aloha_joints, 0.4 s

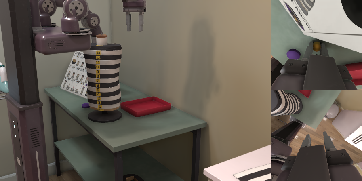R joints 23 -12 28 119 0 44 -61, 301 -290 1226, 0 0 -100, 61 -79 0, 45. L joints 2 81 42 55 -1 3 56, 376 199 740, -1 0 -100, 84 -55 -1, 27. Torso joints 899. Base. Camera -551 -1479 1366, 56 78 -28, 81 -59 -1
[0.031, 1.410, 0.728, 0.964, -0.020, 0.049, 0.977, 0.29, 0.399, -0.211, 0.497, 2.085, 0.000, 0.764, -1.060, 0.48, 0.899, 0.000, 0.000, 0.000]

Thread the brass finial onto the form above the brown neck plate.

[0.029, 1.056, 0.909, 1.132, -0.014, 0.052, 0.974, 0.00, 0.400, -0.251, 0.568, 2.046, 0.001, 0.772, -1.061, 0.48, 0.902, 0.000, 0.000, 0.000]
